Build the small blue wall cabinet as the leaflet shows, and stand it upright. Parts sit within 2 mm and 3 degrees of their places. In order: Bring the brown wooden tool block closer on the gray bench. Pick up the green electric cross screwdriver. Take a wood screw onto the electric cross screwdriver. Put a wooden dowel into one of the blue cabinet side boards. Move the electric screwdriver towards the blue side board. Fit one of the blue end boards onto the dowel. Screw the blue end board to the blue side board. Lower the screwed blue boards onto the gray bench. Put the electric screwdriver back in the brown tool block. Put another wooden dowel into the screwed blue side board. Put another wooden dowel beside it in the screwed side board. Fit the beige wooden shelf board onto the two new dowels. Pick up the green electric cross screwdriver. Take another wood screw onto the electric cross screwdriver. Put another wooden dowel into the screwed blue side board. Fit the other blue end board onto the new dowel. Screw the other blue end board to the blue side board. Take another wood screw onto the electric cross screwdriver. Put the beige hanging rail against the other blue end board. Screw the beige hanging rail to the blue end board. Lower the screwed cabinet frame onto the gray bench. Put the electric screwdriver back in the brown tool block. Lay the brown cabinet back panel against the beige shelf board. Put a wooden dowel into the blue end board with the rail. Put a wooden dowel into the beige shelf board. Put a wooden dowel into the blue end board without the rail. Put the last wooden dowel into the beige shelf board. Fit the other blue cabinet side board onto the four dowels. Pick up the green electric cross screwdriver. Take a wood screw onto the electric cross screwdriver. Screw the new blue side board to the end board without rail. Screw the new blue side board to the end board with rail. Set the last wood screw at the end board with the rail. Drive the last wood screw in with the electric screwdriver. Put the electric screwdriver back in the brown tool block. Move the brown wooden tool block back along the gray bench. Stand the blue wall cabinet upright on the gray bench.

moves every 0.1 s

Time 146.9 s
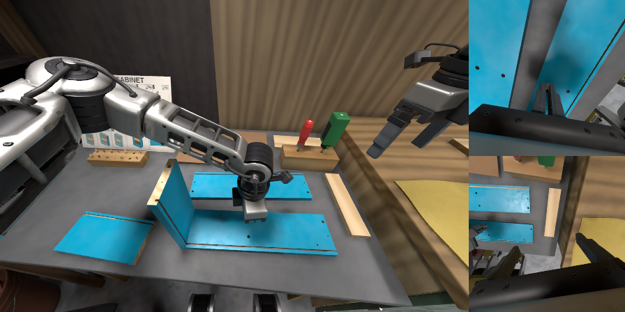C544 R582554311500600500596500527110e625516255 L510609301499600500509500400006e444525307 E500544

hold
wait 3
L500506501
L499510501
L499512501
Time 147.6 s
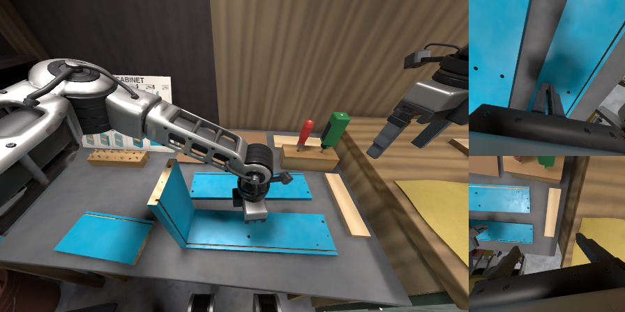C544 R582554311500600500596500527110e625516255 L510609301499600500509500400006e444526307 E500544

L499513501
L499512501
hold
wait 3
L499507501
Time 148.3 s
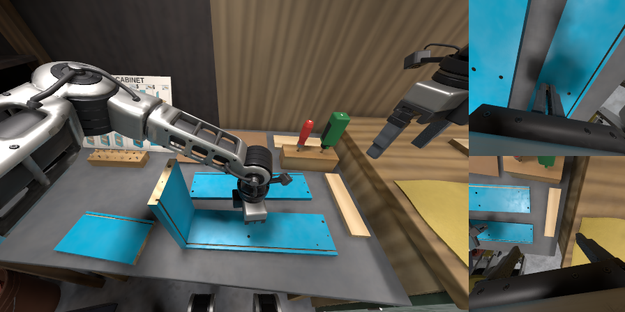C544 R582554311500600500596500527110e625516255 L510610301500600500509500400006e444526307 E500544

L499504501
hold
L499503501500500500514
hold
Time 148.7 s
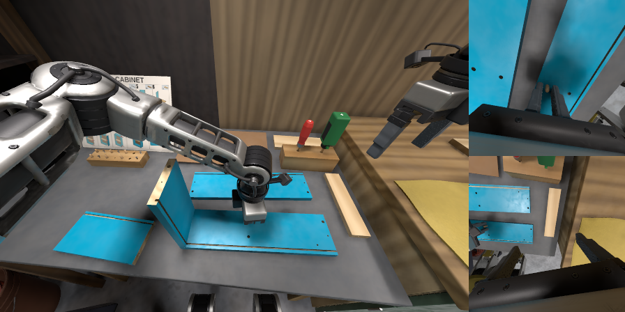C544 R582554311500600500596500527110e625516255 L510611301500600500509500400018e444526307 E500544

hold
hold
L501499500
L500492500
L497483503
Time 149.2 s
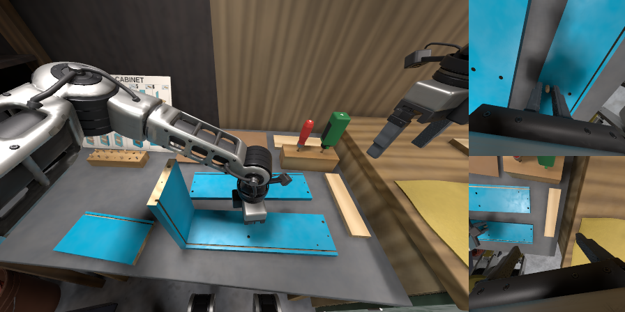C544 R582554311500600500596500527110e625516255 L510610301500600500509500400020e444526307 E500544

L488478514
L478478526500499500500
L468483536500497500500
L460488541500496500500
